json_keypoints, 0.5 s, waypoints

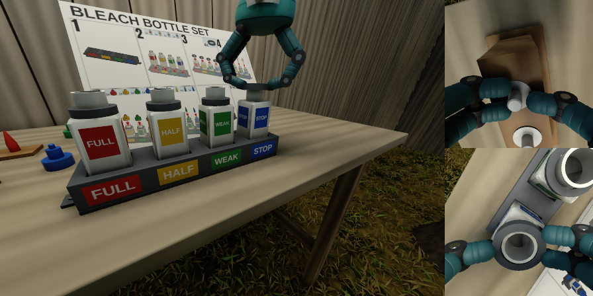R 484 -58 124, -12 6 -99, 39 92 1, 37, tips 0 -28 129, 12 26 130, -12 26 130. L 252 491 115, -3 -1 -100, 97 23 -3, 11, tips 0 15 129, 12 -14 130, -12 -13 130. Base. Head 0 25. Camera 189 0 147, 91 0 -42, 0 -100 0
{"right": {"points": [498.1, -64.8, 242.5, 472.7, -83.9, 123.4, 494.9, -31.4, 123.9], "thumb": [0.0, -28.3, 129.1], "index": [11.5, 26.1, 130.4], "middle": [-11.5, 25.6, 130.4]}, "left": {"points": [255.5, 492.0, 234.6, 267.8, 494.1, 114.2, 237.2, 487.0, 115.1], "thumb": [0.0, 14.7, 128.9], "index": [11.5, -14.1, 130.3], "middle": [-11.5, -13.4, 130.3]}, "base": [0.0, 0.0, 0.000], "head": [-0.001, 0.429]}

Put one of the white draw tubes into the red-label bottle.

{"right": {"points": [493.2, -62.4, 240.9, 476.6, -77.1, 121.1, 492.9, -38.4, 121.5], "thumb": [0.0, -22.3, 127.1], "index": [11.5, 21.8, 129.2], "middle": [-11.5, 20.7, 128.6]}, "left": {"points": [255.1, 491.9, 234.6, 264.1, 493.3, 114.3, 240.1, 487.7, 115.0], "thumb": [0.0, 11.7, 127.4], "index": [11.5, -9.3, 128.9], "middle": [-11.5, -8.2, 129.0]}, "base": [0.1, -0.2, 0.000]}
